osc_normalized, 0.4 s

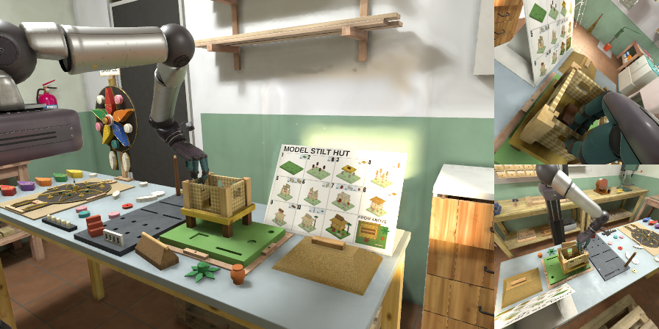R 569 -1 154, 1 -8 -100, -2 -100 8, 4, tips 15 37 124, 23 55 125, 6 55 125, -10 42 56, -22 41 51. Base. Camera -244 -718 455, 82 53 -23, 54 -84 -4

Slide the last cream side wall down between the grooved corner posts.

[-0.001, 0.001, 0.005, 0.000, 0.000, 0.000, 0.66, -0.004, -0.104, 0.017, 0.006, 0.086, 0.012, 0.002, 0.081, 0.011, -0.001, -0.005, 0.002, 0.000, 0.000, 0.000, 0.000, 0.000, 0.000]
